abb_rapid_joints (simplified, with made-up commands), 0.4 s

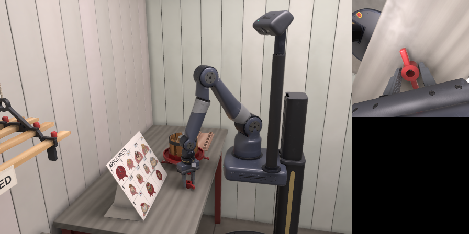R joints -35 46 112 1 22 -104, 340 193 21, 0 1 -100, 67 74 1, 41. Torso joints 577. Base. Camera 20 1513 817, 26 -92 -31, -96 -26 -3
MoveAbsJ [-34.9,46.2,111.7,0.5,21.8,-103.6], v10, fine, tool0;
g_MoveTo 40.7;
Set_torso [577.2];
Set_base [0.0,0.0,0.0];

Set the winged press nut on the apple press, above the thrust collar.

MoveAbsJ [-34.7,45.4,111.9,0.5,22.4,-103.7], v10, fine, tool0;
g_MoveTo 23.5;
Set_base [0.0,0.2,0.0];
